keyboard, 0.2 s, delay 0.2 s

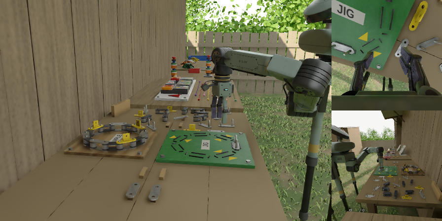R 225 328 1176, 0 100 -1, -22 1 98, 69. Base. Camera 412, 0 25 97, 100 0 0

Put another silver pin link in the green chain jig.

> a13 f1 w46 q8
